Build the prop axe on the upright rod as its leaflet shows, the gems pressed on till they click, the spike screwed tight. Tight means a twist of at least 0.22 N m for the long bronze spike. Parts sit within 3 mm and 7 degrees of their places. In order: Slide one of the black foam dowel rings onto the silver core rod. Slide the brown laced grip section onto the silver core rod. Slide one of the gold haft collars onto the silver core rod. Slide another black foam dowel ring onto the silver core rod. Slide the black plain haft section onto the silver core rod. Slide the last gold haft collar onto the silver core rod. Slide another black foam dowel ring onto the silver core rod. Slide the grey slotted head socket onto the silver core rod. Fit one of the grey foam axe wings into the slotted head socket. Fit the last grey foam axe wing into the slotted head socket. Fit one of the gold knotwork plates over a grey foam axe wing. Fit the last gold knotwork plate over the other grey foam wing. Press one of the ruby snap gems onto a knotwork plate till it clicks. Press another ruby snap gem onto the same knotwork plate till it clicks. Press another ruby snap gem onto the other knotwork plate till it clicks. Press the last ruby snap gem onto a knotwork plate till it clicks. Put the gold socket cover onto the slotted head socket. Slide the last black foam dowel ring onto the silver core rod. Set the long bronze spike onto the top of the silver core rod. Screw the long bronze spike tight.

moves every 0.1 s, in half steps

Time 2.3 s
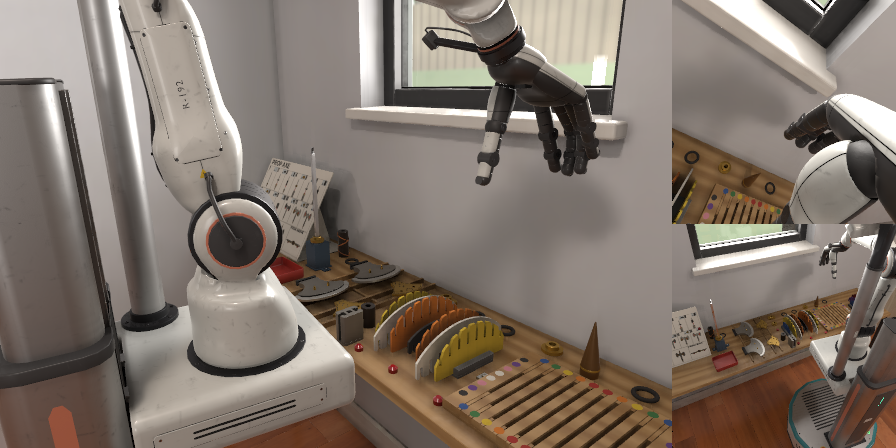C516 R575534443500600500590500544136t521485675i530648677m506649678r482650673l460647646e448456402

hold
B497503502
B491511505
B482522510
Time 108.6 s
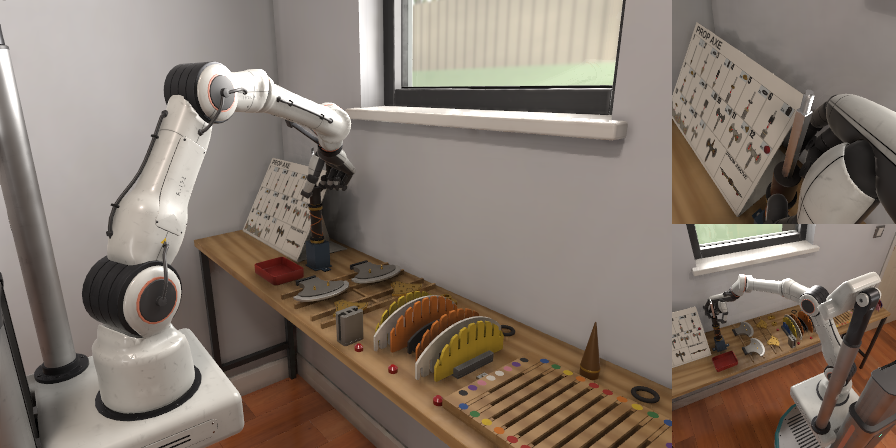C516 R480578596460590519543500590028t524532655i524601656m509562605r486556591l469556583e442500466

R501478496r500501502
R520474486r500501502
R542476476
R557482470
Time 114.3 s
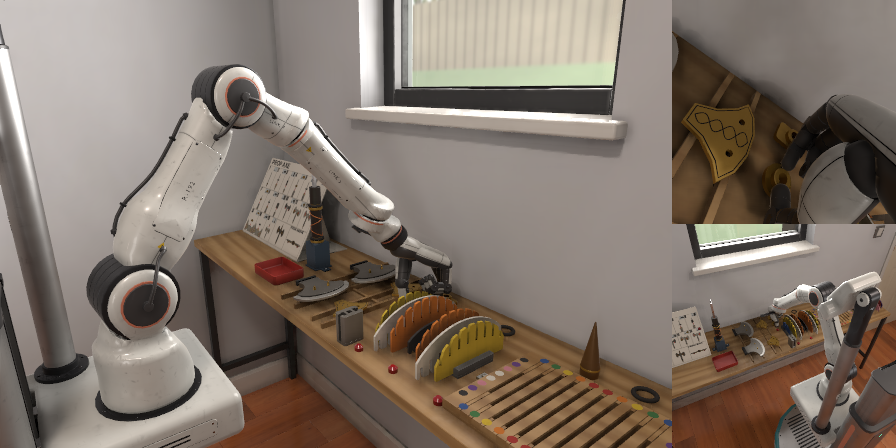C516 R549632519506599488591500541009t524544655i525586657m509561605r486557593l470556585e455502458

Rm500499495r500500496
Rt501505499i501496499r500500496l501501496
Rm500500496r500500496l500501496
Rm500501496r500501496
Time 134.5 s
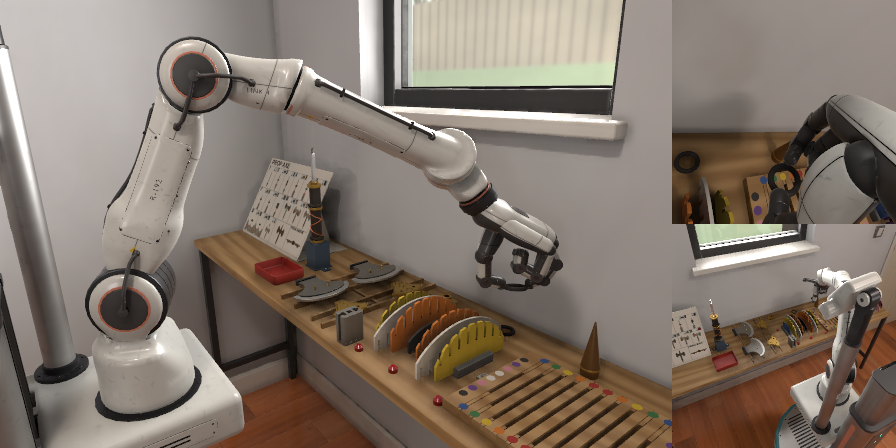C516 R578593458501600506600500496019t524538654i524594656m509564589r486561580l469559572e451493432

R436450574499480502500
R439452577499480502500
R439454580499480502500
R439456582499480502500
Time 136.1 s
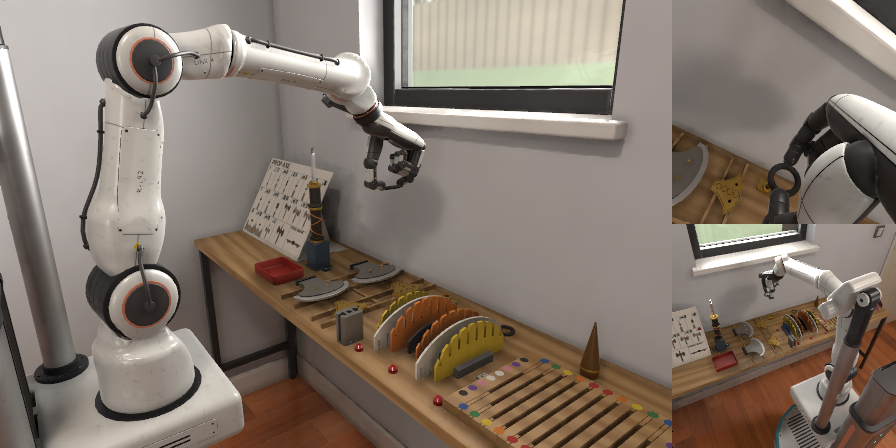C516 R529560531497600506587500550019t524539654i524594656m509564589r486561580l469559572e428487436

R441470584505484504500
R439470582506484505500
R441470581506484505500
R441468581506486505500
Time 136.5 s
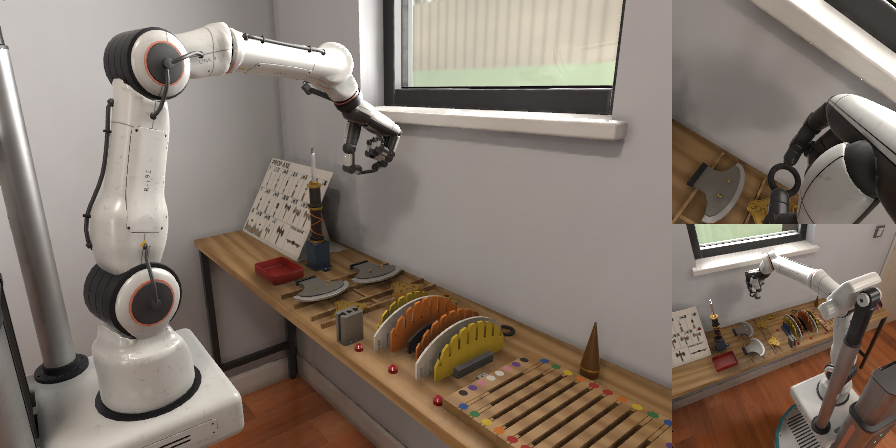C516 R515554550493600507580501559019t524539654i524594656m509564589r486561580l469559572e430488441

R439468580505486507500
R439466580506486505500
R440468578506486505500
R439466580508486507500
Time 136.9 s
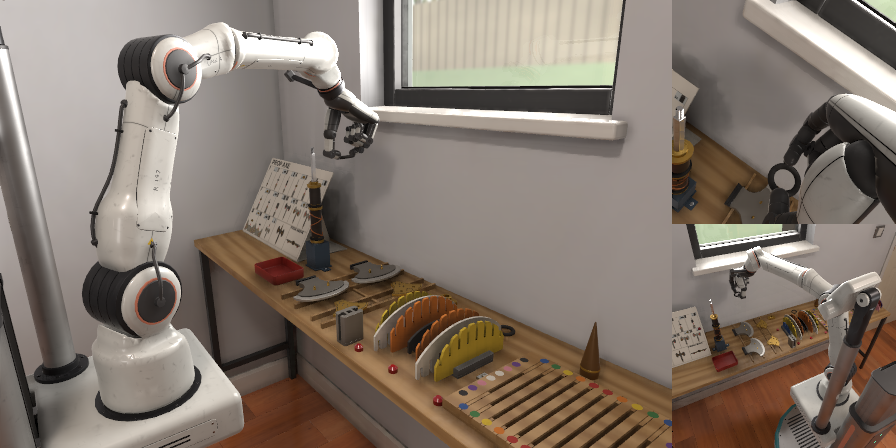C516 R504548566490599509575502567019t524539654i524594656m509564589r486561580l469559572e432490448

R440466578509488505500
R442466577509488505500
R443466572509488505500
R451472563509490505500
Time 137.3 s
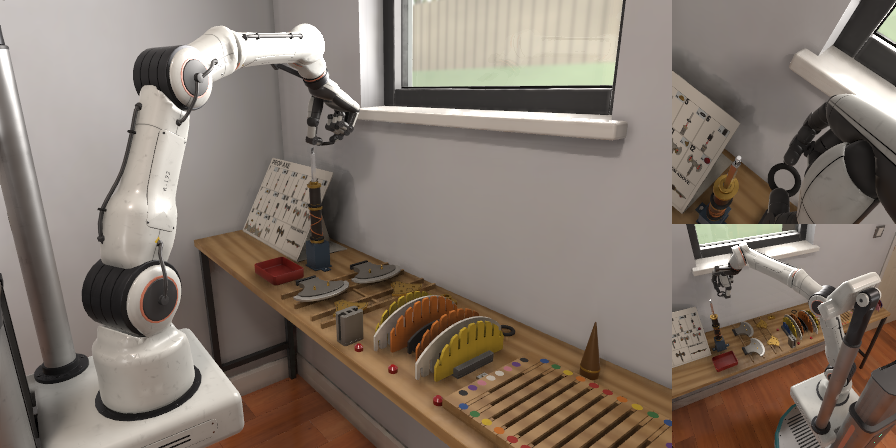C516 R489540586485598513567501574019t524539654i524594656m509564589r486561580l469559572e433493457

R461480548507492504500
R479496527
R492508509
R498508499503500503500
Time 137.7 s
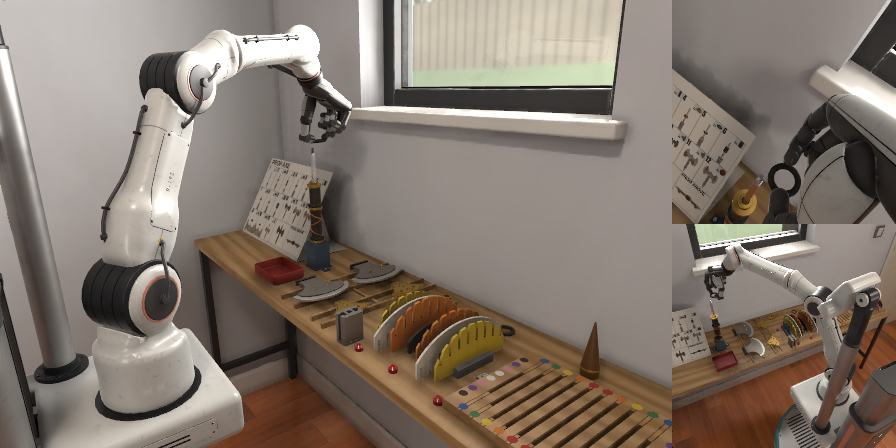C516 R485540592484598514565500576019t524539654i524594656m509564589r486561580l469559572e434495462

Rt500504498i500497499
Rt500502499i500498500m500500501r499500501l501500501
Rm500499503r500499502l501499502
Rm500499504r500499503l501499503
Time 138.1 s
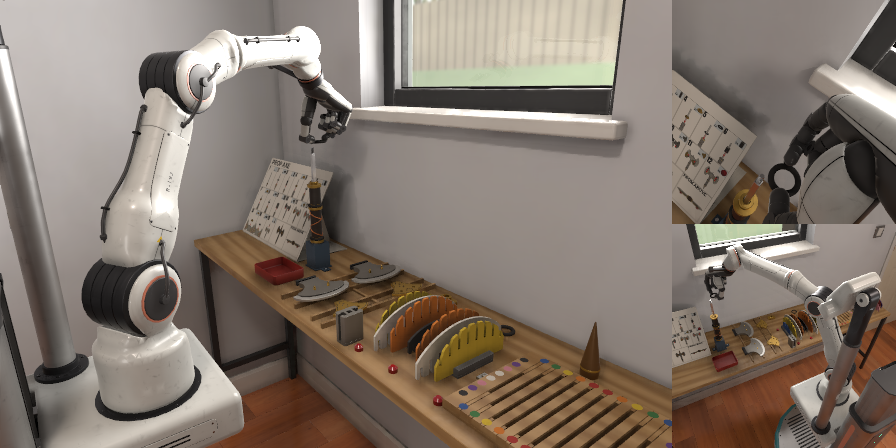C516 R485541591483597515565500576019t524539654i524594657m509563592r486560581l469559574e434495461

R500498497r500499503
R500498494
hold
R501498496
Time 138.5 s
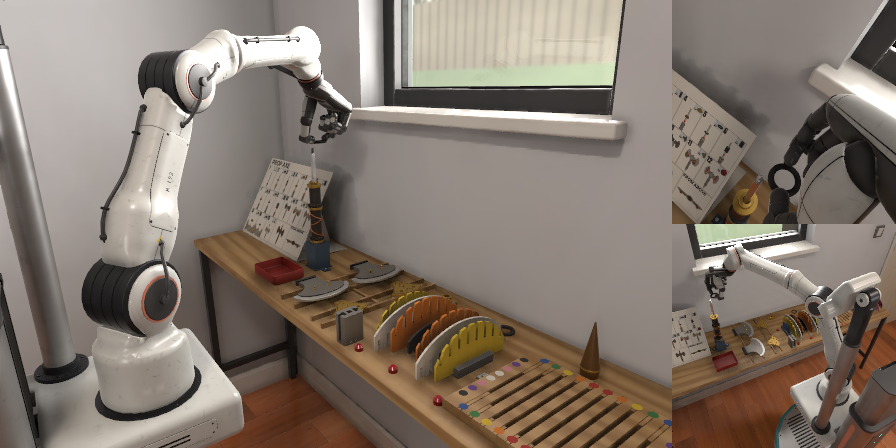C516 R485541591483597515565500576019t524539654i524594657m509563594r486559584l469558576e434495461

Rm500500501l501499501
hold
hold
R493498502503500500500
R486502507506500502500
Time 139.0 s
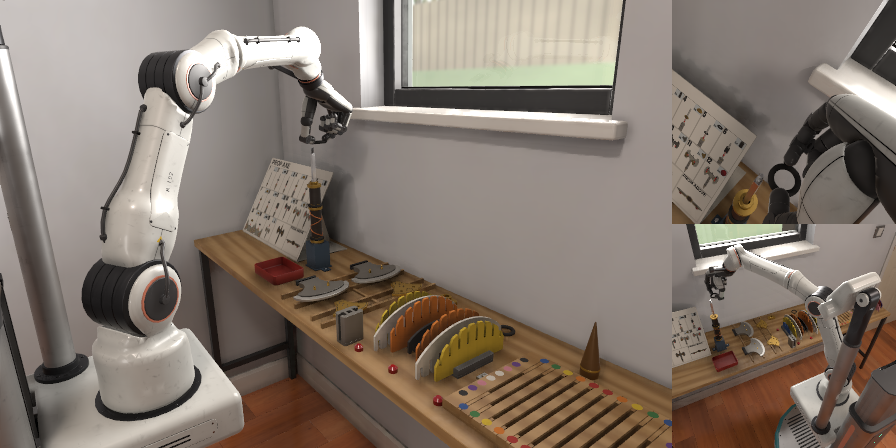C516 R485541592483597516565499576019t524539654i524594657m509563594r486559584l470557576e433495461

R478506513509500505500
R474512517510500506500
R482520511507500504500
R493526502
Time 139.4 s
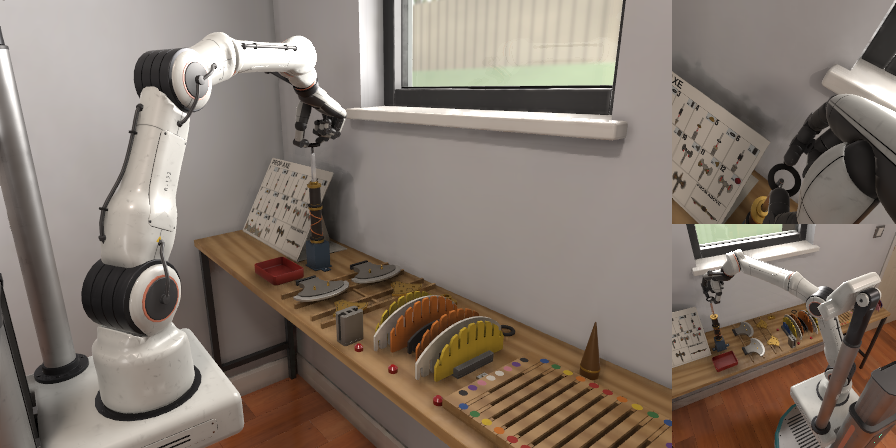C516 R480543595480596521565497576019t524539654i524594657m509563594r486559584l470557576e432494460

R498528499
R500528497503500503500
R501528496508500507500
R502530494511500512500
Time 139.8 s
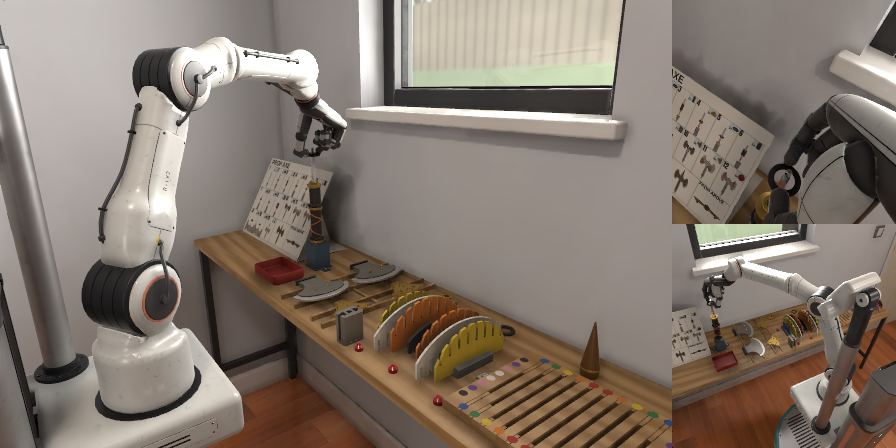C516 R480551596477595523565497576019t524539654i524594657m509563594r486559584l470557576e432494459

R502538494514500517500
R502548494516500519500t500503499i500497498m500500499l500501499
R502552494i501496498m500500498r500501498l500501498
R501552496505500504500t501504499m500500497r500501497l500501498
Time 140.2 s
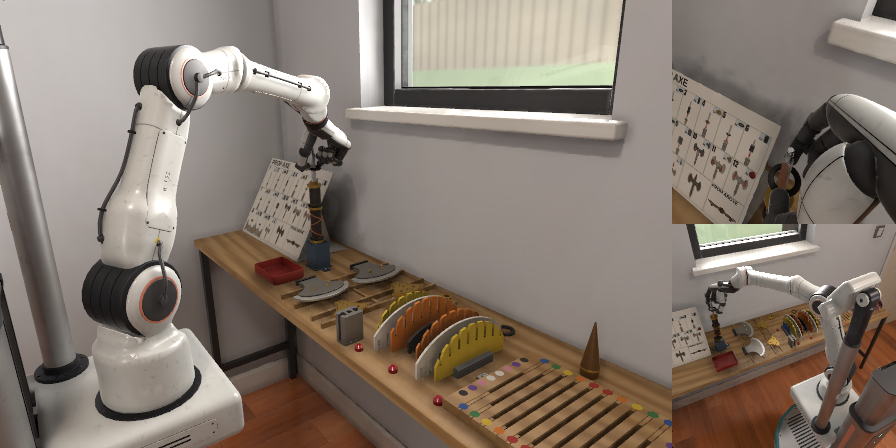C516 R480561596467589531565497576019t524539654i524594656m509563593r486559583l469558575e434493457

R500538497t501505499i501495499m500501497r500501497l500501498
R500524497t501506498i501495498m500501497r499501497l500501498
hold
Rt500504499i500496499
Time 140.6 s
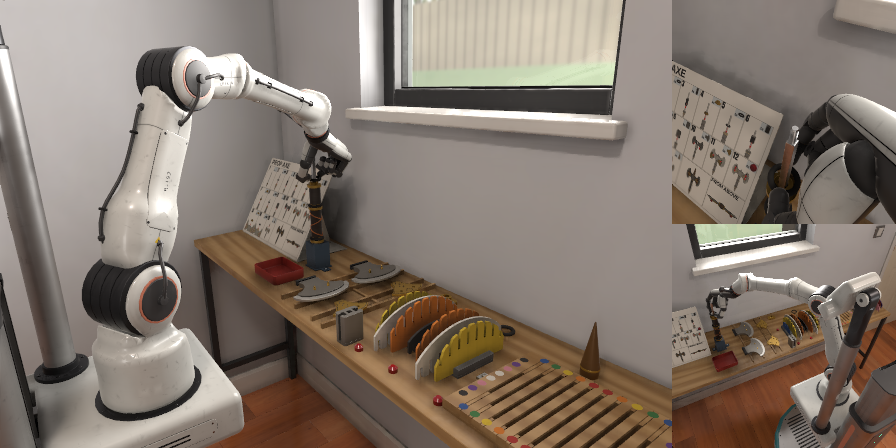C516 R480567596467589532565497576019t525539654i524594657m509564590r485561580l469559573e434494458

Rt500502499i500498499m500499501r500500501l501499501
R500498497m500499503r500499502l501499502
Rm500499504r500499503l501499503
R498506496
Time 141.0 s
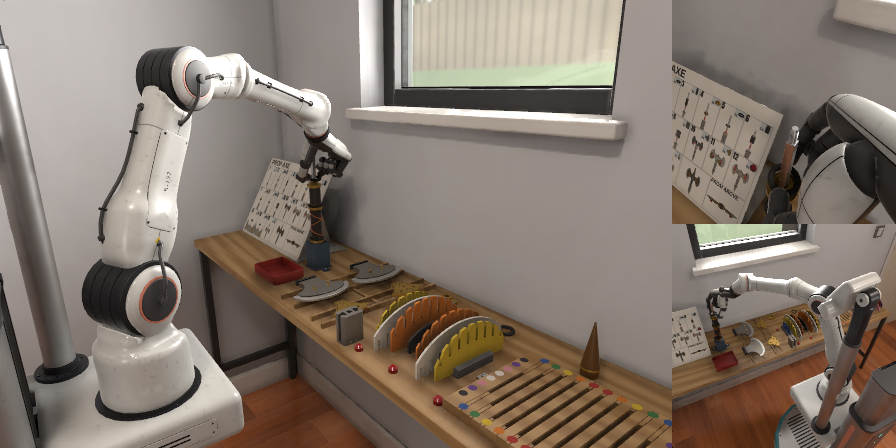C516 R480567596467589532565497576019t525539654i524594656m509563592r485559582l469558575e434494458

R500512494
R500514494
R500514497
R500508497
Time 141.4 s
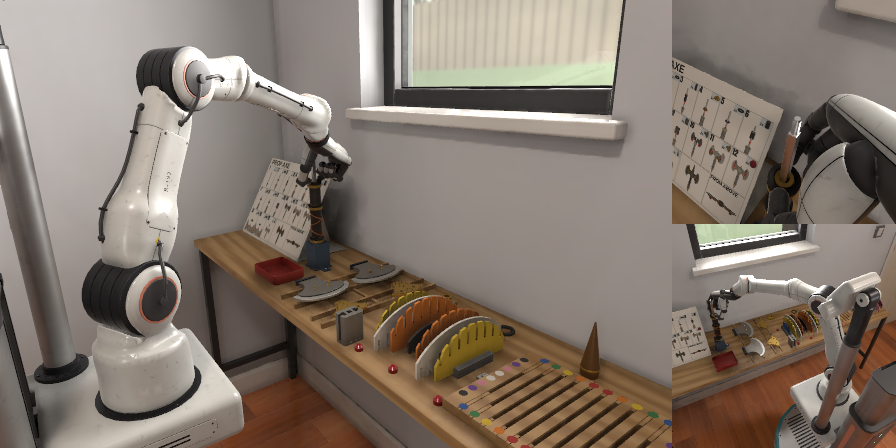C516 R480570595467589532565497576019t525539654i524594656m509563594r485559583l469558576e434494458

Rm500500501r500500501l501499501
Ri500497499
Rt499504499m500500499r500500499l501500499
Rt500503499
Rt500501500i500499500m500500499r500500499l500501500
Rt500499500i500501500m500500501r500500501l500500501
Rt500498500i500502500
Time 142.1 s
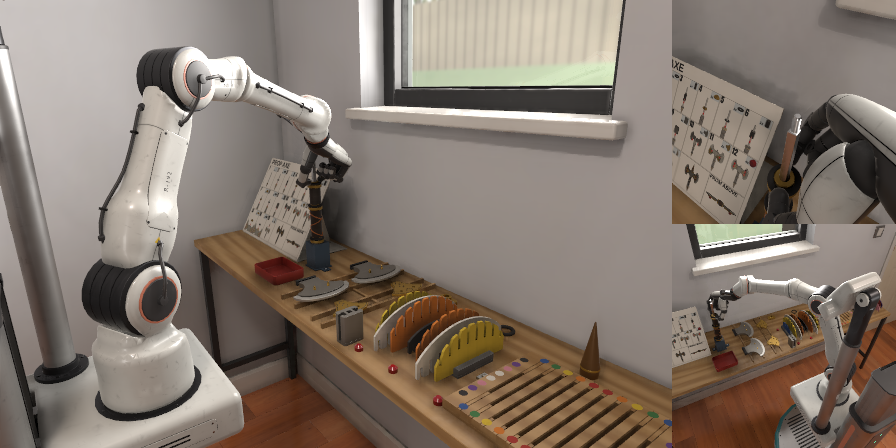C516 R480571595467589532565497576019t525538654i524594656m509563593r486559583l469558576e434494458

Rt500497500i500503500
Rt500497500i500503500
Rt499496500i499504500m500500502r500500501l500499501
Rm500499506r500498504l501498504
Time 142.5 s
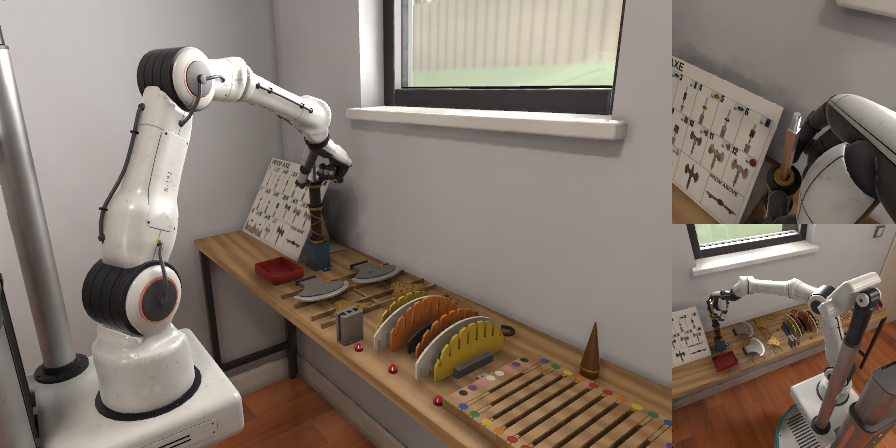C516 R480571595467589532565497576025t524534654i524598656m509563595r486559584l469557577e434494458

Rm500499508r500497505l501499506
Ri500501500m500500507r500498505l501499506
R500496497m500500504r500500503l501500502
R500488497m500500503r500500503l501500502
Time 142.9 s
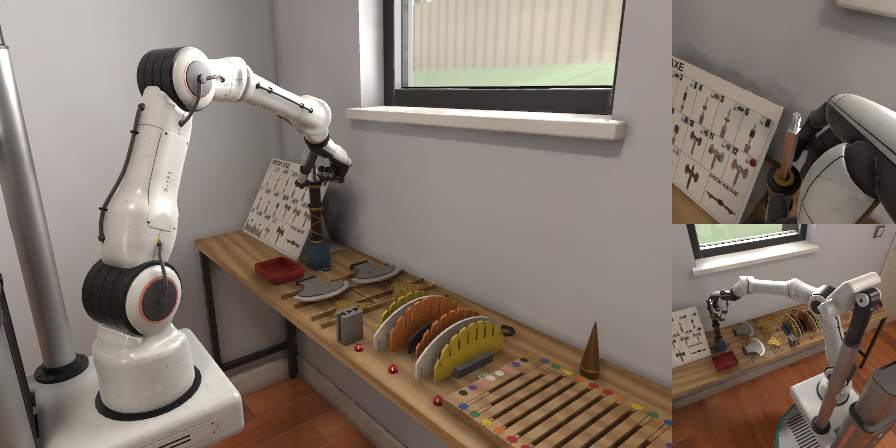C516 R480571595467589532565497576027t524533654i523600656m509562603r486556590l470555583e434494458

R502478494r500500503
R519472482
R535474469r500501501
R545482460
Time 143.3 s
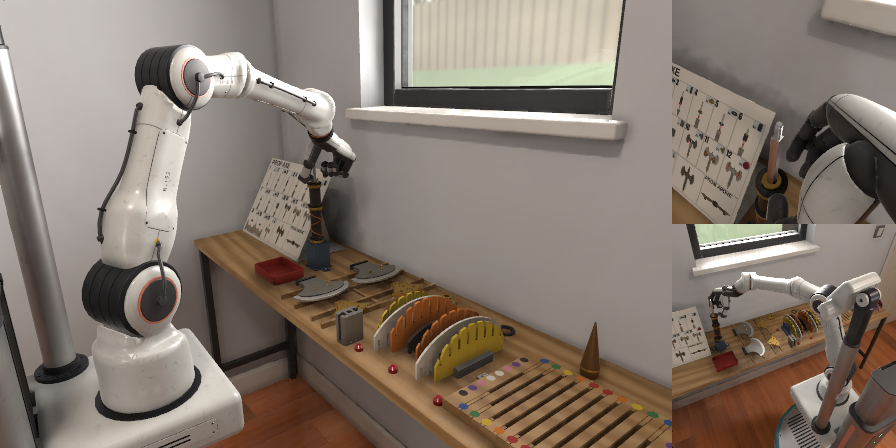C516 R484566592467589532565497576027t524532654i523601656m509562605r486557593l470556584e435493456

R548492457
R537496466
R521496479
R509496489
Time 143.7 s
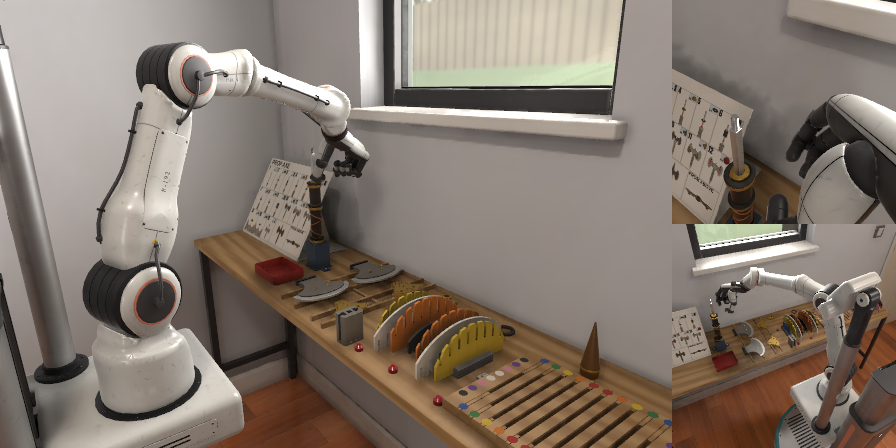C516 R492565585467589532565497576027t524532654i523601656m509562605r486557593l470556584e436493453

hold
hold
hold
Rt500499502i500502503m500500501
Rt500492511i500512513m499501516
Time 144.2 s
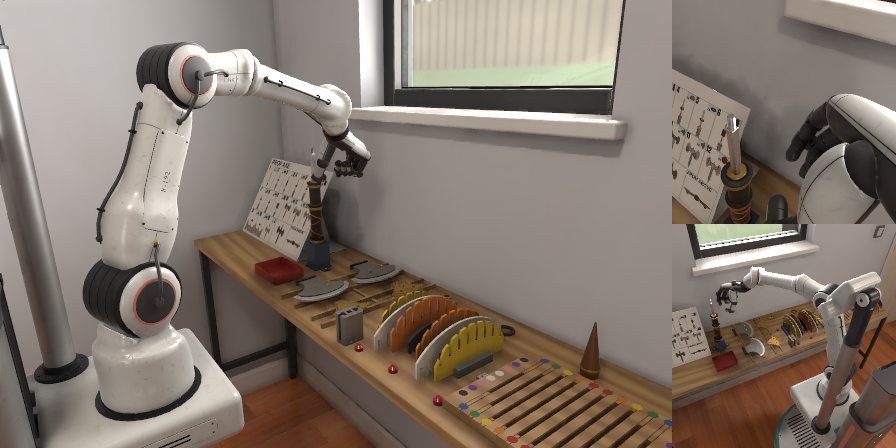C516 R493565585467589532565497576029t524531656i523603659m509561607r486557593l470556584e436493453

Rt501475521i502529521m498520549
Rt499462518i507538515m499552564
Rt498464507i508526506m501580547
Rt498479500i507510501m502554519
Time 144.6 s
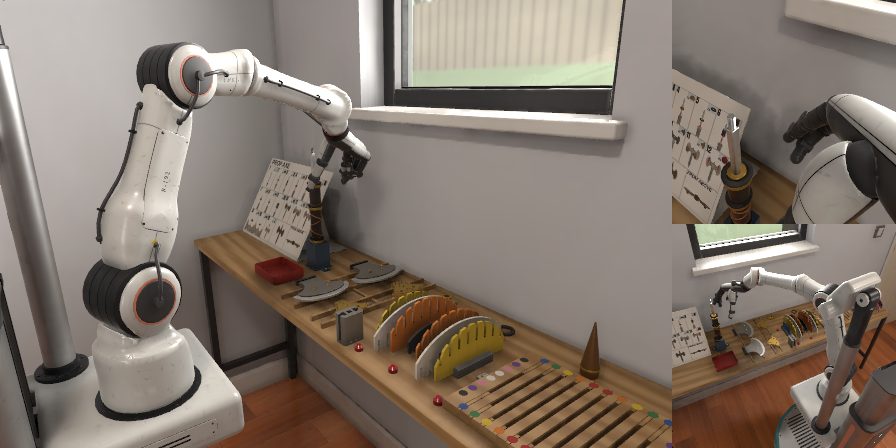C516 R493565585467589532565497576127t522489676i531644678m508630678r486557593l470556584e436493453

Ri504505499m502530501
Ri502504499m501513500
hold
hold
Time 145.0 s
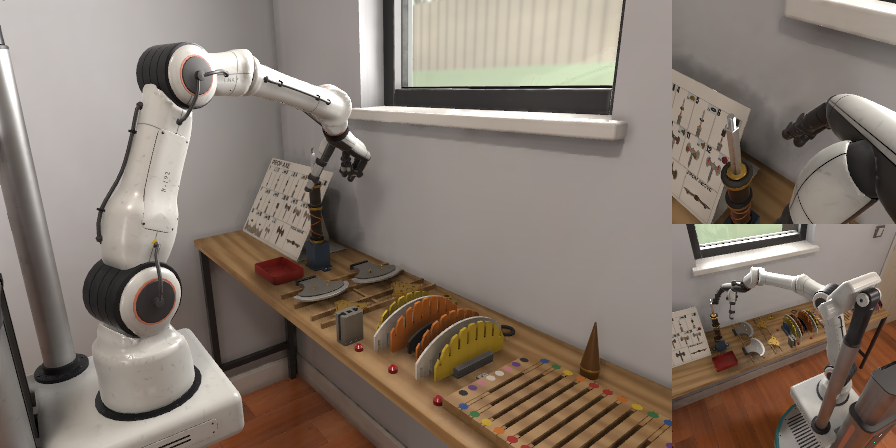C516 R493565585467589532565497576136t522485675i533648677m509649678r486557593l470556584e436493453

hold
R501502490498498499500t500510502i500494501m500495500
R503506479500492497500t500515502i500488501m500489500
R504512461501486496500t499514501i500490500m500489500
R507520446501480496500t499509499m500489500
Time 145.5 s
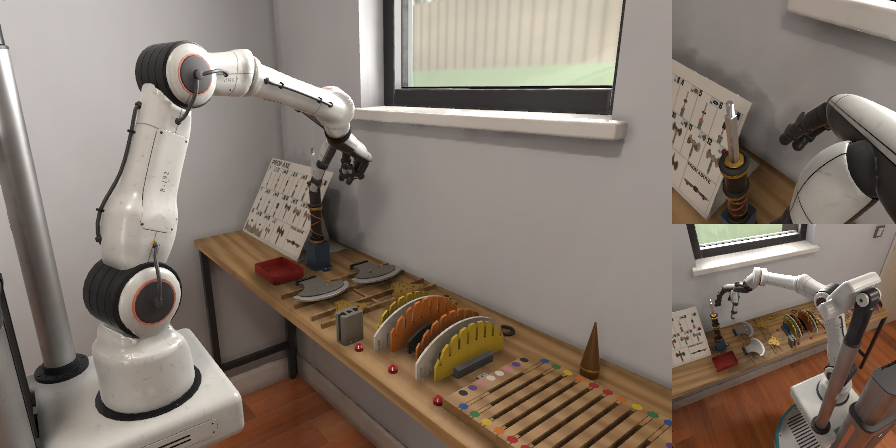C516 R493567580467590530561496579116t522499677i533635679m509639678r486557593l470556584e436492451

R510530430500472494500t500508499i500494499m500489500
R512536415498468493500t500510500i500490500m500488500
R512536410498466493500t500512500i500490500m500488500
R512538410498464493500t500511500i500489500m500488500
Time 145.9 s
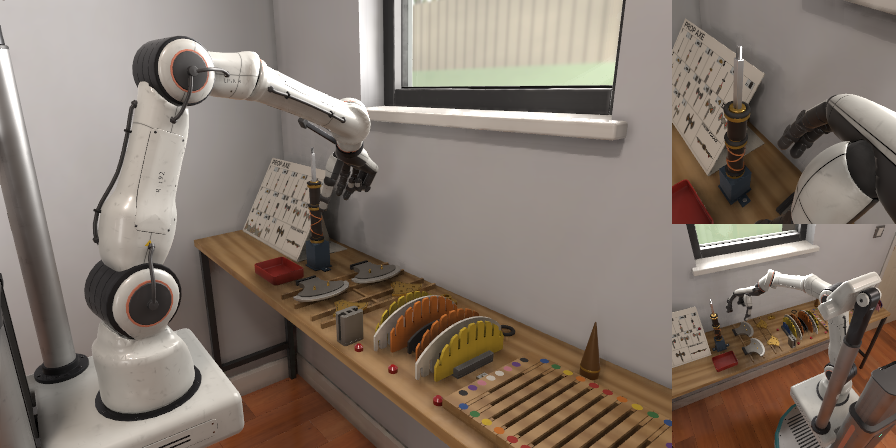C516 R495575563467592522541493591091t521512677i533625678m509624678r486557593l470556584e437491446

R515540410495464493500t500509500i500490500m500488500
R514540407495464493500t500509500i500489500m500488500
R512540407497462495500t500509500i500489500m500487500
R510540408497462495500t500509500i500488500m500494500
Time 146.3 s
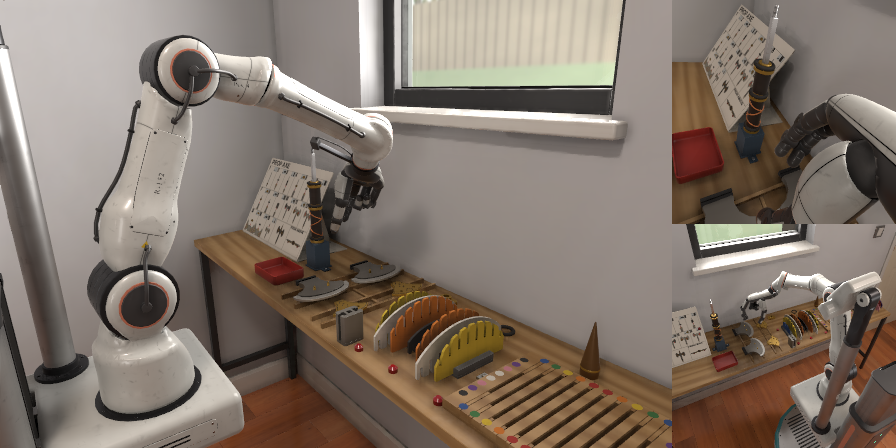C516 R498584543468594512514492599063t521524677i533610678m509607678r486557593l470556584e441491444

R512540410495464493500t500502500i500494500m500495500
R512540410495464493500t500502500i500496500
R510540408495464493500t500499500m500499500
R512542407495462493500t500505499i500496499m500498499r500500499l500500499
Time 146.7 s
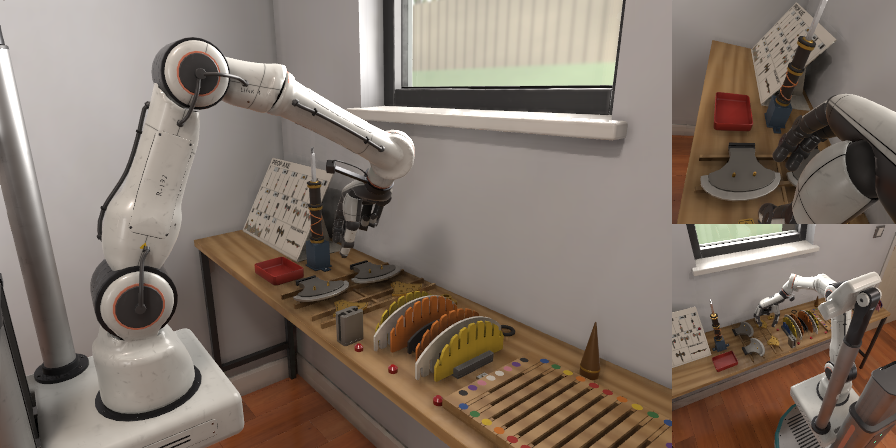C516 R501593523473596504487493599054t521528677i533603678m509603678r486557593l470556584e445492442

R512540407495462493500t500502500i500499500m500499500r500500501l500500501
R510540408495464493500t500502500i500499500m500499500r500500501l500499500
R509540410495464493500i500501500m500501500
R511540411494464492500
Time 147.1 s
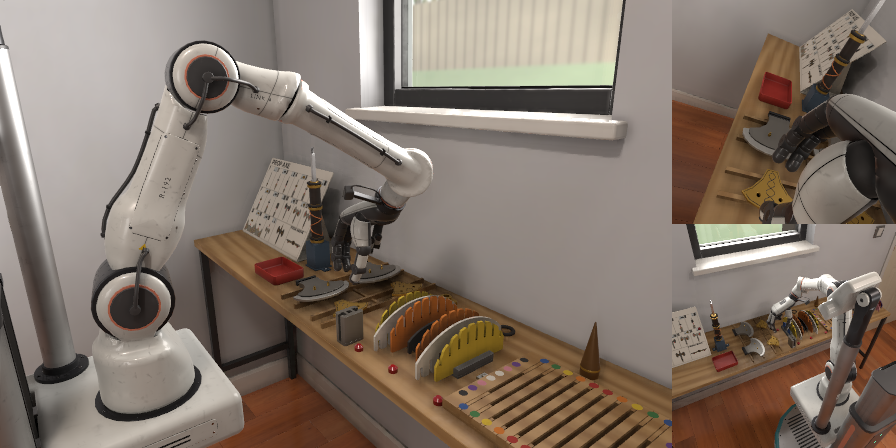C516 R503602503480598496460495592050t521530677i533601678m509602678r486557594l470555584e450494440

R509534423495470493500
R505526439495476496500l500501500
R504518456494482498500
R502510473496490499500
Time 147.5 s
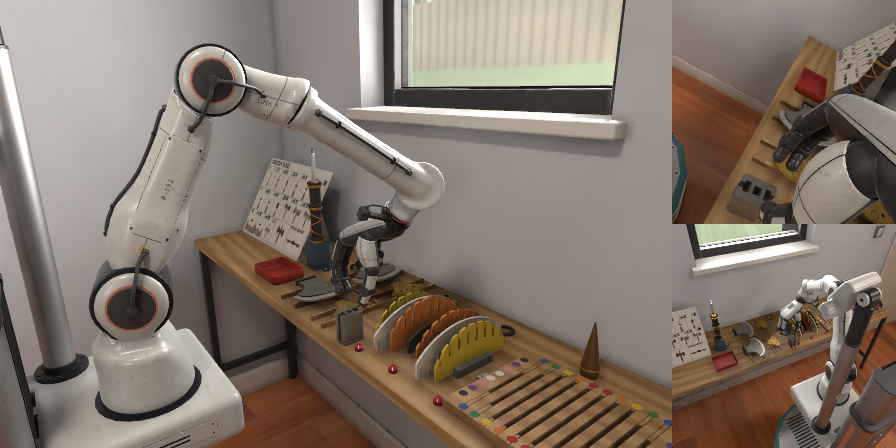C516 R505608489485599492444498583050t521531677i533602678m509602678r486557594l469556584e453495439

R502504486
R500502494497498500500
hold
hold
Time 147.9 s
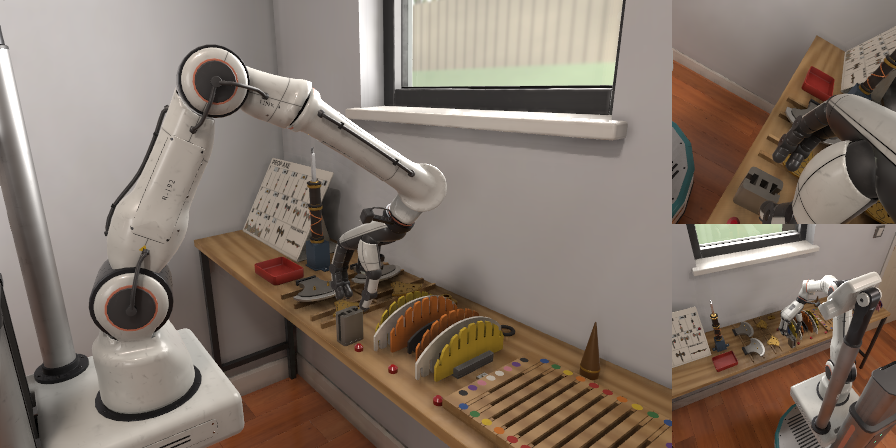C516 R505609487485598491442499581050t521531677i533602678m509602678r486557594l469556584e454495439

hold
hold
hold
R497498500
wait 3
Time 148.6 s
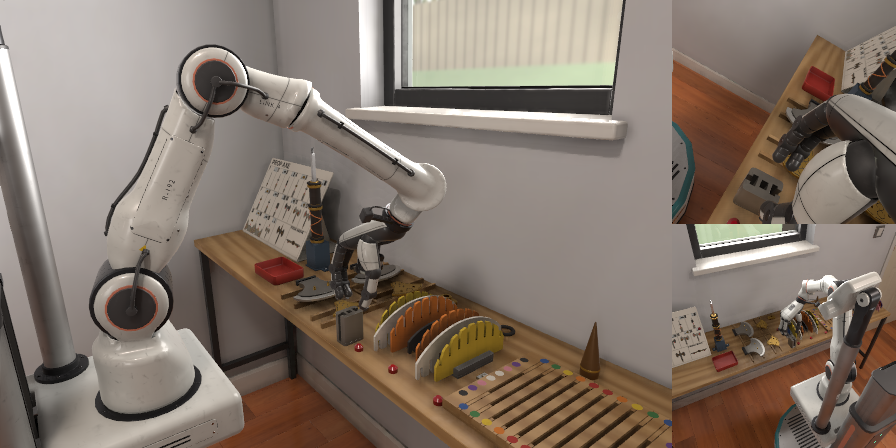C516 R505609487485598490442500581050t521531677i533602678m509602678r486557594l469556584e454495439

R497506497
R494512495
R488524492
R485532490
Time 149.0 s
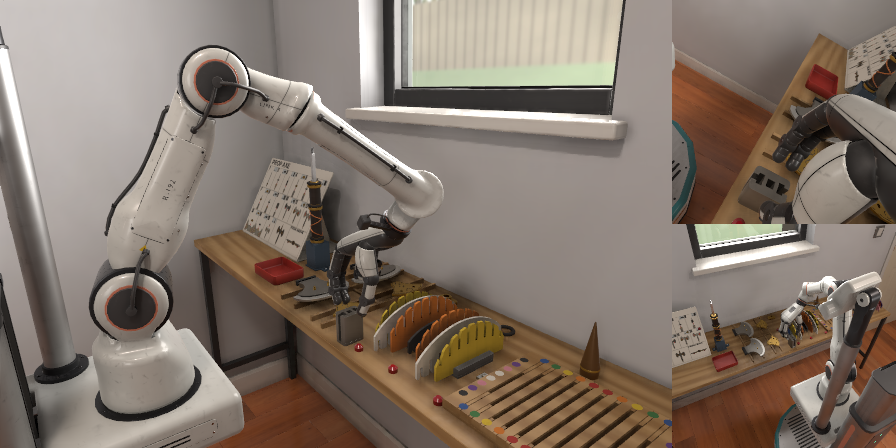C516 R504612487485598490442500581050t521531677i533602678m509602678r486557594l469556584e454495439

R488534492
R495530496
R497522497
R498514499
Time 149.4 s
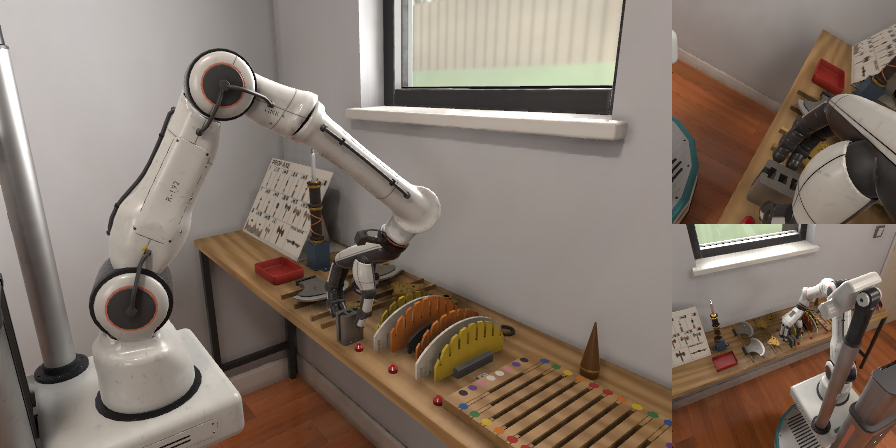C516 R502619486485598490442500581050t521531677i533602678m509602678r486557594l469556584e456497440

R498506499
hold
hold
Rt500503500i500498500m500497500
Rt500505500i500496500m500495500
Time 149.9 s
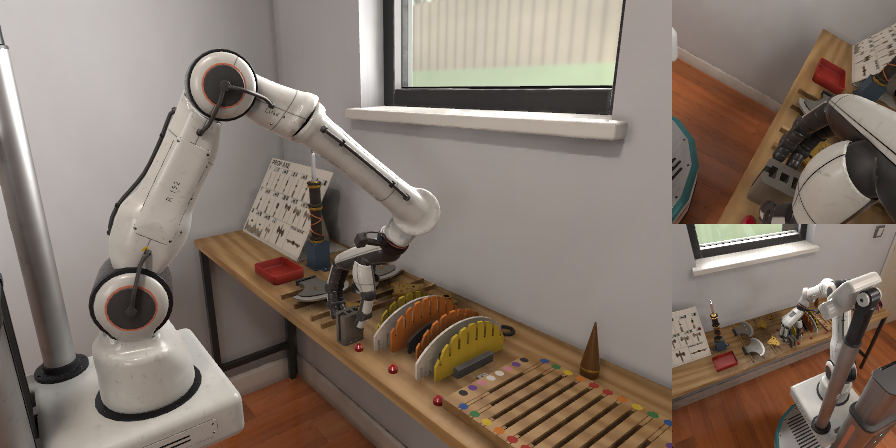C516 R502620486485598490442500581049t522531677i533601678m509602678r486557594l469556584e456497440

Ri500496500m500495500
Rt500504500i500496500m500495500
Rt500504500i500496500m500495500
Rt500504500i500496500m500495500
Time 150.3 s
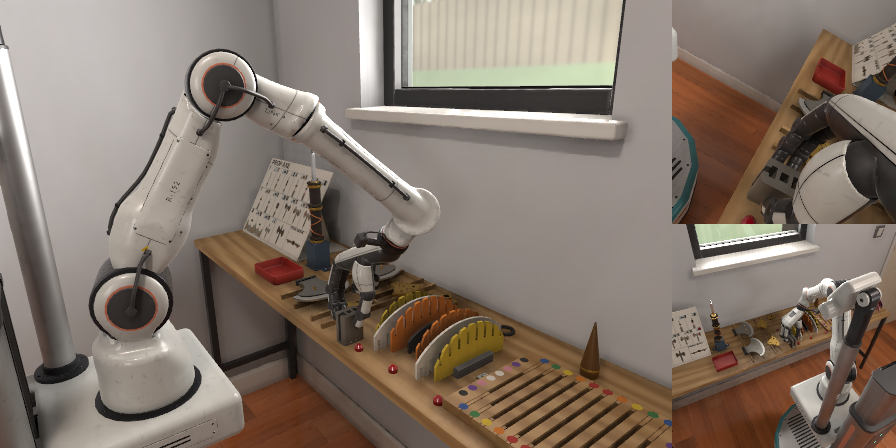C516 R502619486485598490442500581037t522537677i533596678m509595678r486557594l469556584e456497440

Rt500504500i500495500m500495500
Rt500504500i500495500m500495500
Rt499499500i500495500m500501500
Rt500504499i500499500m500498499r500500499
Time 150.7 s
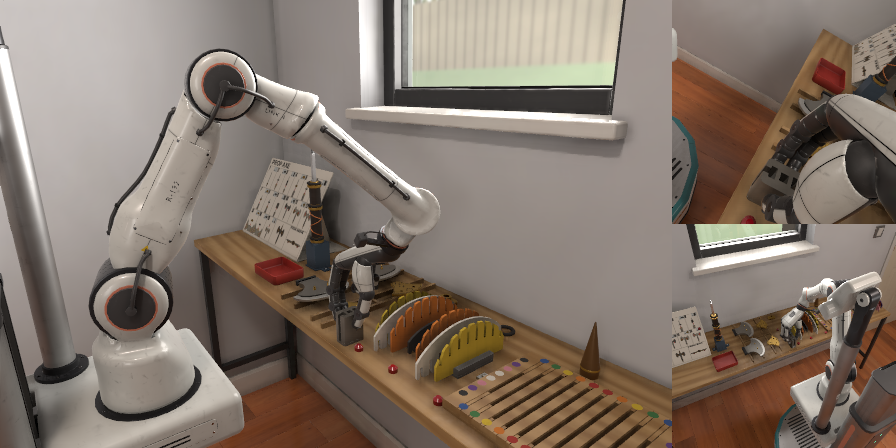C516 R502619486485598490442500581032t522538677i533591678m509591678r486557594l469556584e456497440

Rt501512497i500497499m500495498r500500496l501500498
Rt502519495i499494498m500491497l501501496
Rt501519495i499492497m499491497r500500496
R500492500t501519495i499491497m499490496r500500496l501501496
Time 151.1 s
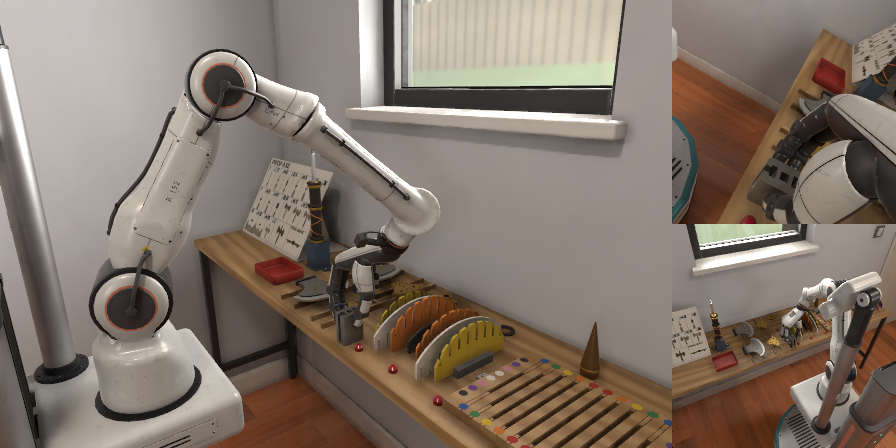C516 R502619486485598490442500581029t522541676i533591678m509591678r486557590l470556581e456497440

R500484500r500500496l501501497
R498472499r500501496l500501497
R498464499m500491497r500501496l500501497
R498468499
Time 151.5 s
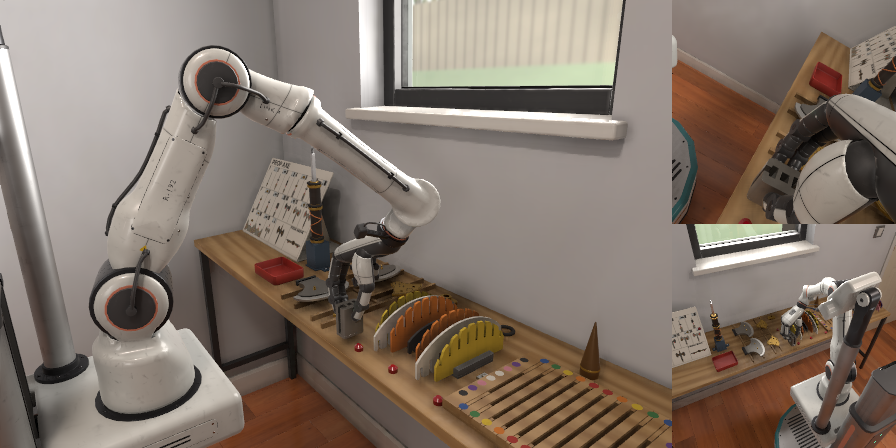C516 R503614486486599490442500581029t522541676i534591678m509591678r486558585l470558577e454495439

R498478499r499501496l500501497
hold
Rt502519495r499501497l500501497
Rr500502498
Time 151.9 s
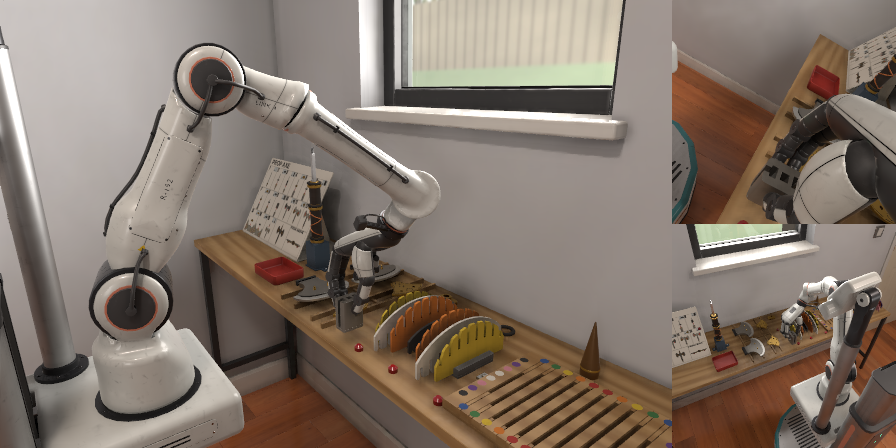C516 R503612486486598490442500581029t522541676i534591678m509591678r486559581l469559573e453495438

R498498499
R497496500
R498492506500502500500
R497484516500506500500
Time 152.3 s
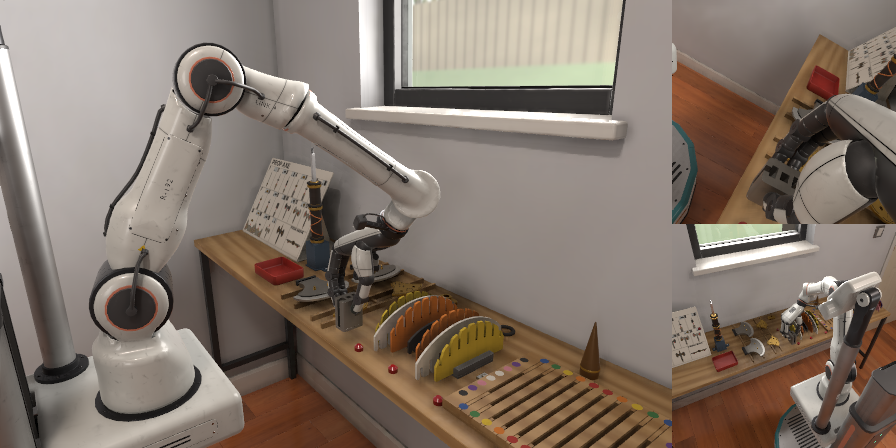C516 R502611486485598490442500582029t522541676i534591678m509591678r486560579l469560572e452495438

R494470532500514500500
R489456546500522500500
R486442562501528498500
R485434572501534498500
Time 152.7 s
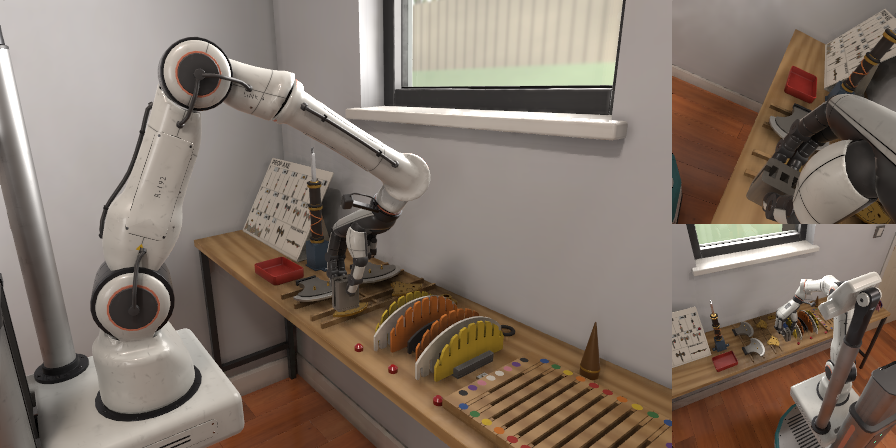C516 R501602497484598492456500590029t522541676i534591678m509591678r486560579l469560572e446492438

R484430576501536498500
R483428578503536500500
R485426579503536500500
R485426579504536498500
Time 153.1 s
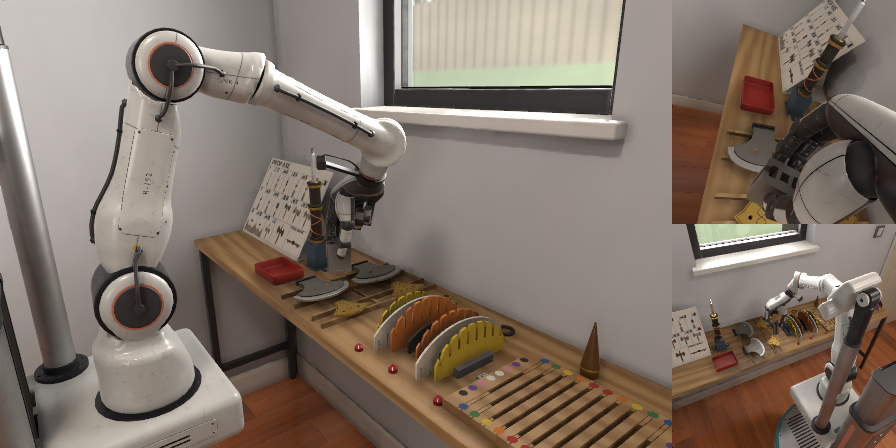C516 R498587514482598496482501598029t522541676i534591678m509591678r486560579l469560572e436489437

R485426579503536497500
R483426578501536498500
R483428578504536498500
R482426579504538498500
